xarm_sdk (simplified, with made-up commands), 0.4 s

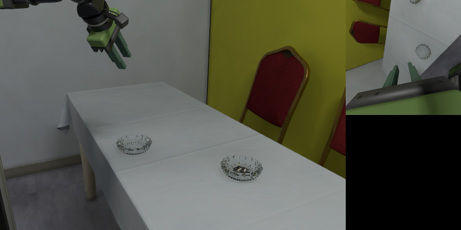R 140 614 1084, -46 49 -74, 51 -54 -67, 31. Camera 1003 364 1246, -85 40 -35, 43 90 0
arm.set_servo_cartesian([140.4, 614.0, 1084.1, -138.0, 0.1, 43.3])
arm.set_gripper_position(243)

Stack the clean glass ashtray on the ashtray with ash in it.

arm.set_servo_cartesian([140.0, 614.1, 1053.4, -138.0, 0.0, 43.3])
